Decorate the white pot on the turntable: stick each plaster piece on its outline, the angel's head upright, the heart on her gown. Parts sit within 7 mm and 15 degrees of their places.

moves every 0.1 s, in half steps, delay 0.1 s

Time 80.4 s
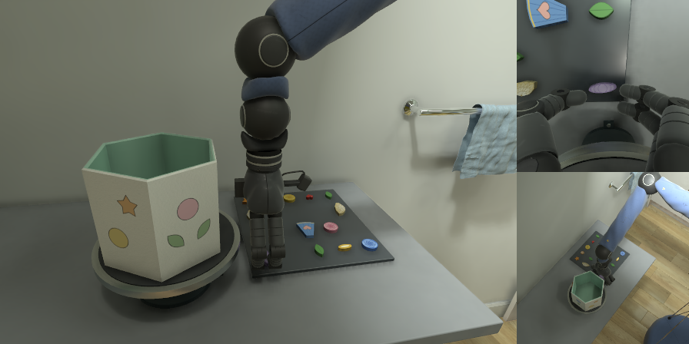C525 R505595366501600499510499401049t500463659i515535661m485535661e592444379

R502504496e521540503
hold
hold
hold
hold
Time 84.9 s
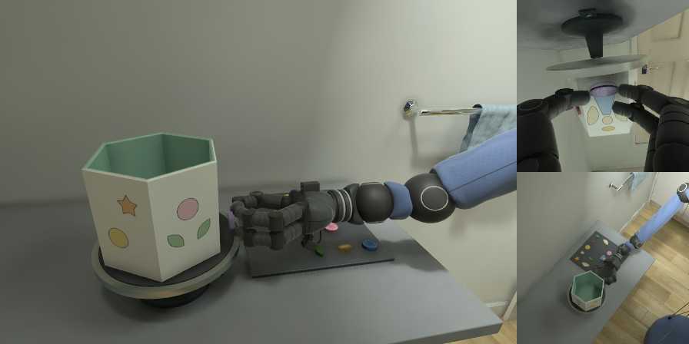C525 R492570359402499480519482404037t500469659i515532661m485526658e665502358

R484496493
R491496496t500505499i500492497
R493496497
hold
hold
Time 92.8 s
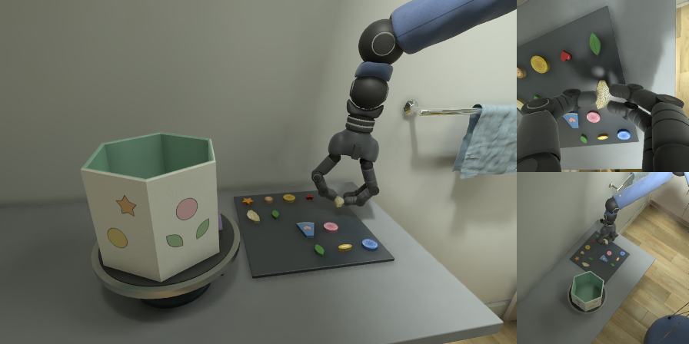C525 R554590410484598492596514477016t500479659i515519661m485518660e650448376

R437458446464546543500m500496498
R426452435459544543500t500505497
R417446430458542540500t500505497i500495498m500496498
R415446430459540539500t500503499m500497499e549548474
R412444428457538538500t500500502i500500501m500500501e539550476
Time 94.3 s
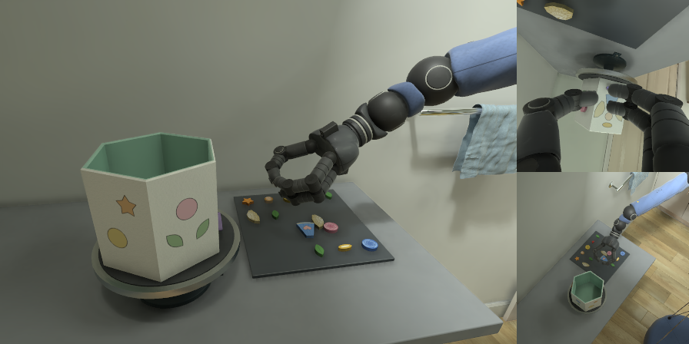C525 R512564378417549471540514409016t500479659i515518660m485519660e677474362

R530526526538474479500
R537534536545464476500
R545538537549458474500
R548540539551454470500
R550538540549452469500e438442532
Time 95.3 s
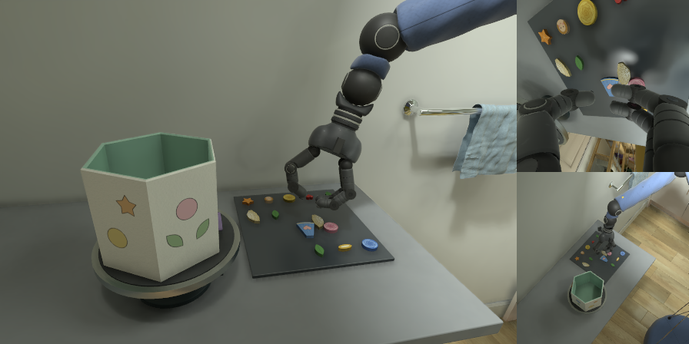C525 R534583396468593483594529485023t500476659i515521660m485522660e653452375

R520512515533446464500
R511506509528452466500e397458520
R503502503521462472500
R500502500513476481500
R500506496506488492500
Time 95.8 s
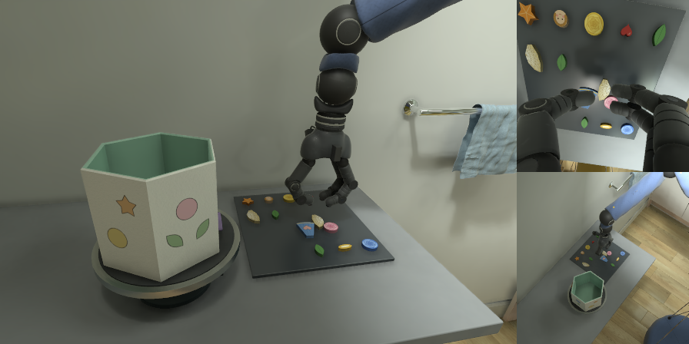C525 R538587400497600499596503529023t500476659i515521660m485522660e631442380

R502506496
R501502498501500498500
hold
hold
hold
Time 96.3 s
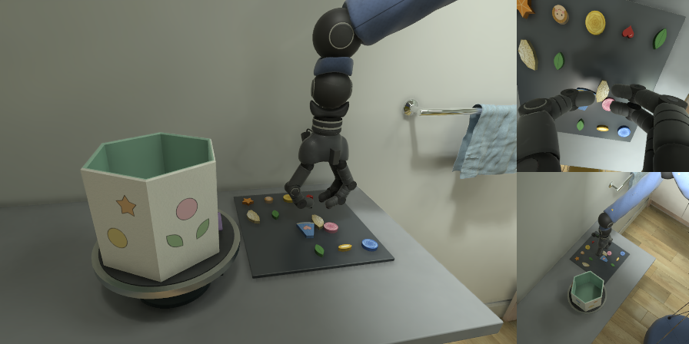C525 R538588400500600500595500531023t500476659i515521660m485522660e627441380

R500512496
R502528496500498500500
R502536496
R501532498502498501500
R499524497
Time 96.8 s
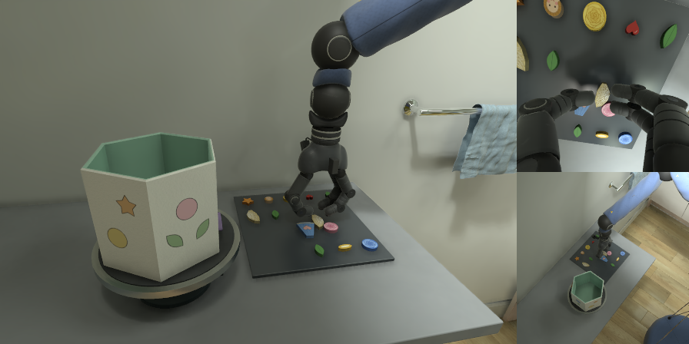C525 R538594400500600500595500532023t500476659i515521660m485522660e626445380

R499514497
R499504497
hold
hold
hold
Rt500506500i500496500m500495500
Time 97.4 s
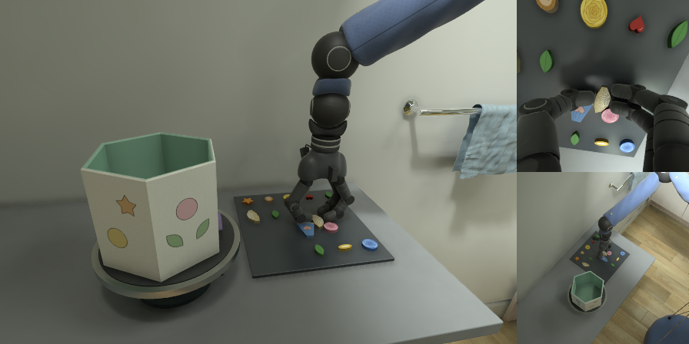C525 R539598400500600501594500533023t500476659i515521660m485522660e625447380

hold
Rt500505500i500496500m500495500
Rt500499500i500499501m500499500
Rt500500499i500500499m500498499
Rt500502498i500499499m500496498
Rt500504497i500498498
Ri500498499m500496498
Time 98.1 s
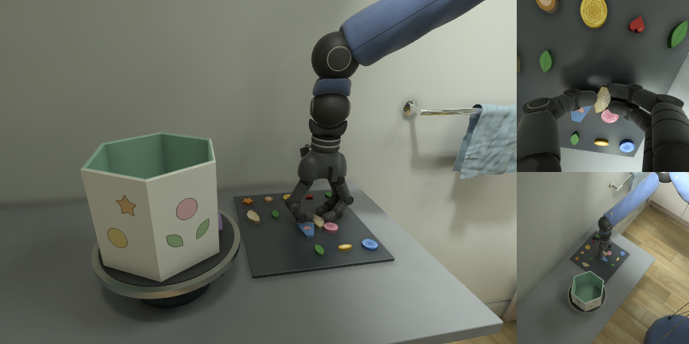C525 R539598400500600501594500533016t500480659i515517659m485519660e625447380

Rt500505498i500498500m500495498
R499494497i500498500
R501492498
R501488498m500494497
R501480498497500501500
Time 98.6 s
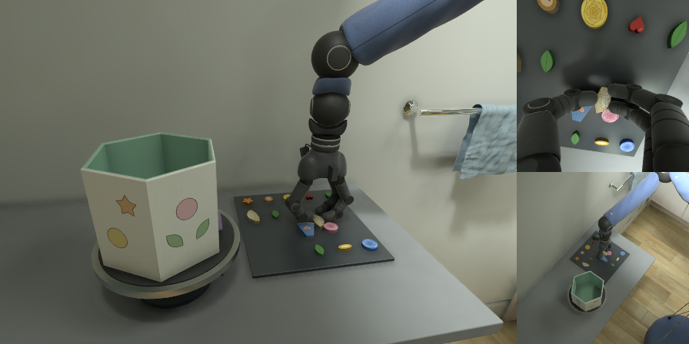C525 R539597400500600501594500533015t500481659i515516659m485520661e625447380

R499468497497504503500
R498468495491514511500
R495476491481528524500
R492482483472542534500
R480476476466548537500
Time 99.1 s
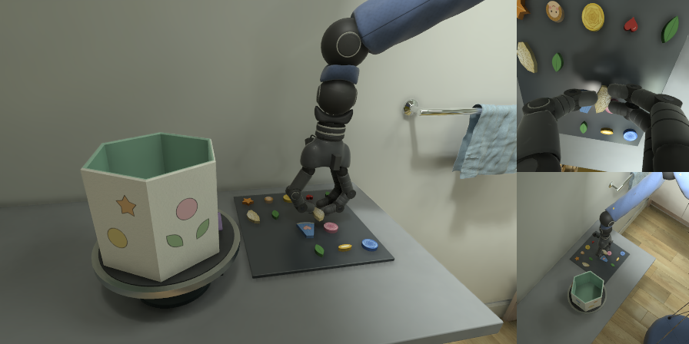C525 R538591399491599494597510523015t500481659i515516659m485520661e634446379

R466466463460550537500e588544478
R454458456457550538500e583546476
R446452450455550537500
R443448446454548534500
R437446444450546535500
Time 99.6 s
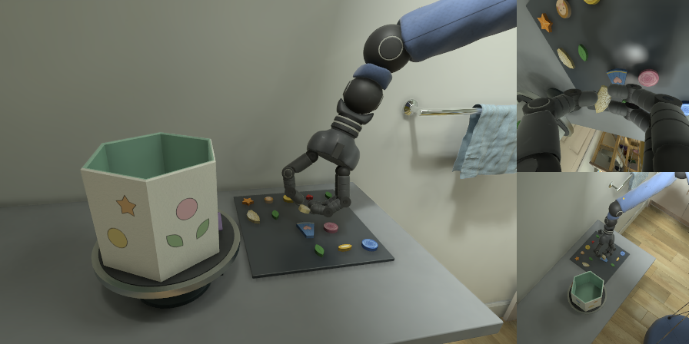C525 R528583390454585474588539471015t500481659i515516659m485520661e657457373

R435444445448544534500
R435444445448544534500
R434444447446542533500
R439448451445540535500e538578464
R442452457445536535500e528576466
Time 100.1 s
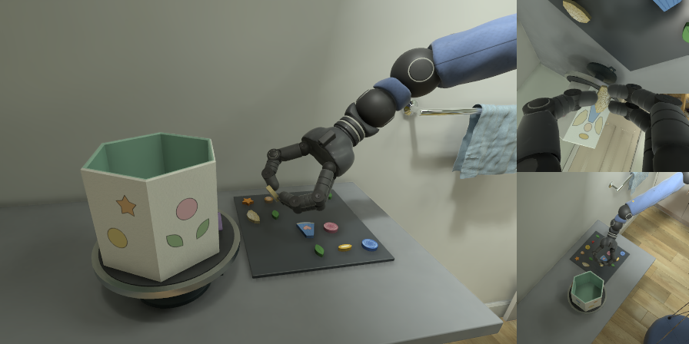C525 R510568376423554467556534425015t500481659i515516659m485520661e671473365

R451460463445534535500e518574469
R459468469445530535500i500497499m500494498e511582465
R469478475450526535500e508588462
R481488483456520531500
R490494489467514525500
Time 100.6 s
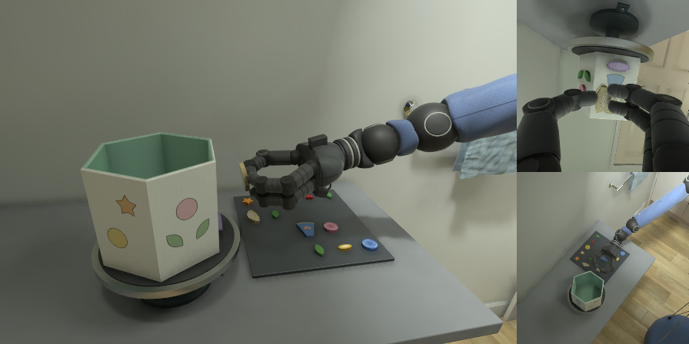C525 R498558368404515475526503403014t500481659i515516659m485520661e675491357

R490498493482508516500
R487500494
hold
R495498496
hold
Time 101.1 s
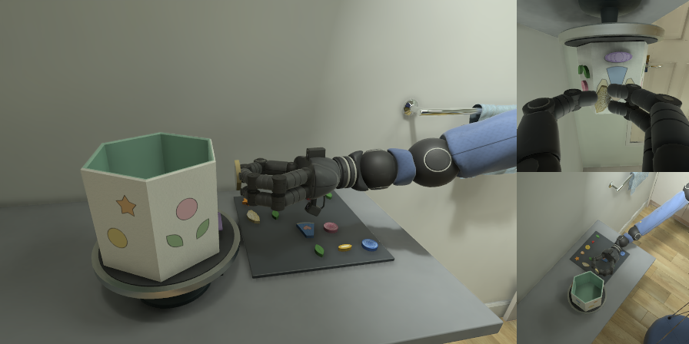C525 R496557367402500480520491402014t500481659i515516659m485519661e674501354

hold
R483496495496502500500
R466496492492502499500
R459496488492500499500
R466496492495500498500
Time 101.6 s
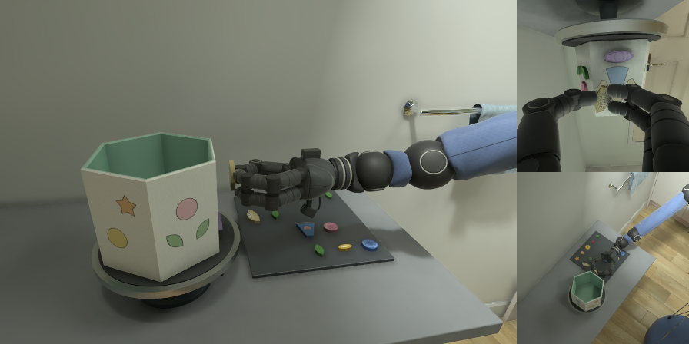C525 R492557366402500480519488403014t500481659i515516659m485519661e672503354

R475496493
R485496495
R491496496
R493498497
hold
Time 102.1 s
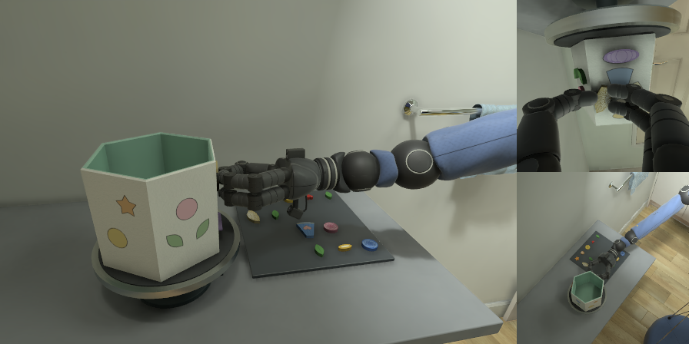C525 R486557365402500480519485403014t500481659i515516659m485519661e668505355

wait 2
Rt500502499i500499499m500497499
Rt500501500i500500501m500499500
Rt500498500i500502500m500502500
Rt500497500i500503500m500503500
hold
R499496497i500503501m500500499
